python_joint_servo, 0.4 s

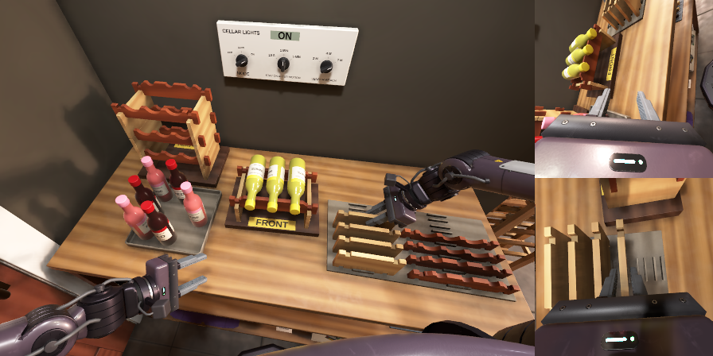R joints 88 79 -123 90 -39 24 -144, 435 -395 86, 17 46 -87, 93 -37 -1, 23. L joints 65 71 -122 123 9 -2 -8, 373 96 123, 41 -73 -54, -68 16 -72, 47. Torso joints 818. Base. Head -12 50. Camera 130 -17 725, 63 -13 -77, -21 -98 0
right.servo_j([1.541, 1.385, -2.152, 1.569, -0.677, 0.424, -2.518])
right.gripper.move(0.023)
left.servo_j([1.143, 1.246, -2.128, 2.142, 0.149, -0.033, -0.148])
left.gripper.move(0.047)
torso.move(0.818)
base.move(0.000, 0.000, 0.000)
head.move(-0.211, 0.874)

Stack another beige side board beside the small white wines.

right.servo_j([1.531, 1.384, -2.155, 1.568, -0.654, 0.420, -2.518])
right.gripper.move(0.000)
left.servo_j([1.143, 1.248, -2.128, 2.142, 0.148, -0.032, -0.149])
head.move(-0.209, 0.874)
